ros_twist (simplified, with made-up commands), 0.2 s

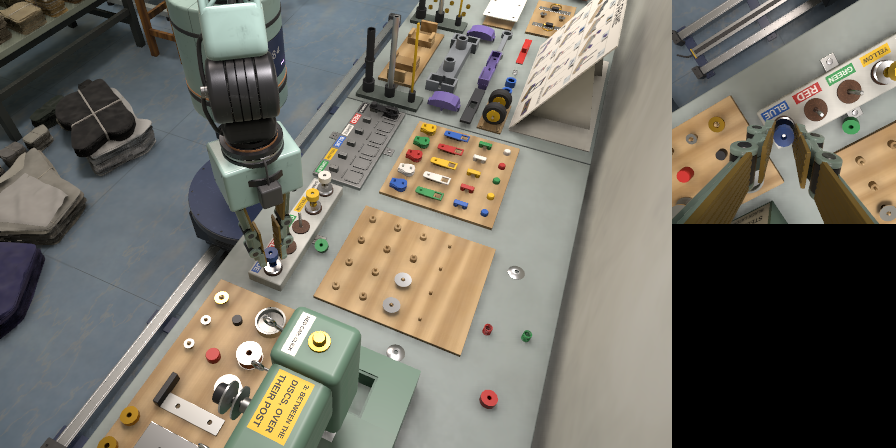R 473 -606 864, 0 -1 -100, 61 79 0, 26. Base. Camera 817 -1062 1590, -27 59 -76, 91 42 0

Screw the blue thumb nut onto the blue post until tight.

twist: {linear: {x: 0.000, y: 0.000, z: 0.000}, angular: {x: 0.01, y: 0.02, z: 0.36}}
gripper: {position: 0.021}
cmd_vel: {linear: {x: 0.000, y: 0.000}, angular: {z: 0.00}}
